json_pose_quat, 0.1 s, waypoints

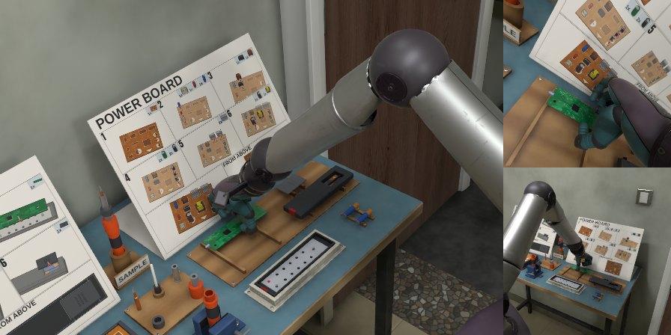R 628 296 19, 0 0 -100, 94 34 0, 27, tips 16 18 107, 16 76 108, 6 43 74, -10 40 66, -22 39 60. Camera -313 596 903, 75 -28 -60, -41 -91 -9
{"arm": {"position": [0.628, 0.296, 0.019], "rotation": [0.001, -0.576, -0.817, 0.000], "gripper": 0.027, "thumb": [0.016, 0.018, 0.107], "index": [0.016, 0.076, 0.108], "middle": [0.006, 0.043, 0.074], "ring": [-0.010, 0.040, 0.066], "little": [-0.022, 0.039, 0.060]}}

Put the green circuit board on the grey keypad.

{"arm": {"position": [0.628, 0.296, 0.008], "rotation": [0.000, -0.573, -0.820, -0.001], "index": [0.016, 0.075, 0.108], "middle": [0.006, 0.044, 0.074]}}
